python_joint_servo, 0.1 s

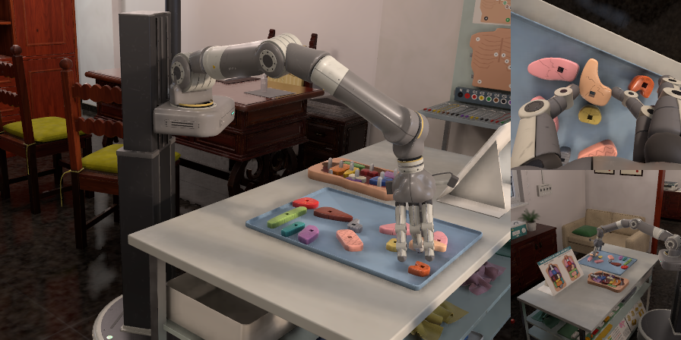R joints 37 71 13 45 -25 61 54, 763 -412 866, 24 -5 -97, -18 -98 1, 56, tips 0 -41 176, 30 111 168, 0 38 178, -30 113 167. Torso joints 784. Base. Camera 596 -1759 1450, -17 93 -31, 98 19 4
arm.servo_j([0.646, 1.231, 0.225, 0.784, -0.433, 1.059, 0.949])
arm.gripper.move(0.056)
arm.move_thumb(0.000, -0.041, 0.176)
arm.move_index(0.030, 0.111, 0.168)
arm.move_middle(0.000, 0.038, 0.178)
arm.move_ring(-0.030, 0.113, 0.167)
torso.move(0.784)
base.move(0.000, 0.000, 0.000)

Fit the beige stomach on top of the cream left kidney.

arm.servo_j([0.655, 1.125, 0.247, 0.924, -0.425, 1.029, 0.909])
arm.gripper.move(0.042)
arm.move_thumb(0.000, -0.027, 0.173)
arm.move_index(0.030, 0.105, 0.172)
arm.move_middle(0.000, 0.017, 0.173)
arm.move_ring(-0.030, 0.105, 0.171)
